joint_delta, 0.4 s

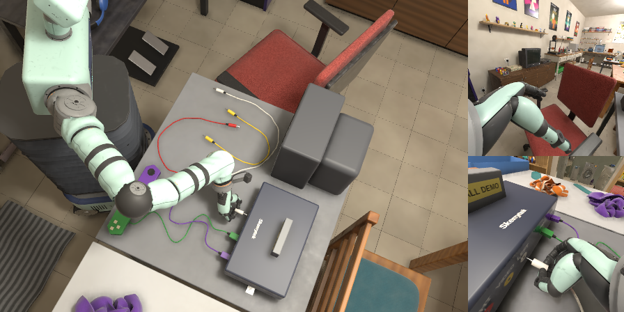R joints 82 84 -92 102 -147 96 -27, 519 -475 31, 52 -8 -85, -53 -81 -25, 2, tips 15 28 91, 15 48 92, 5 37 56. L joints 7 85 18 134 80 -60 113, 480 280 235, 36 -67 -65, -89 -45 -3, 81, tips 13 10 103, 18 -89 104, 3 -89 105. Torso joints 184. Base. Camera 398 -811 1305, 10 38 -92, 99 -13 5

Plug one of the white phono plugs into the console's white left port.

R501495501487503497494498t501503499i501497499m500500500 B500500500
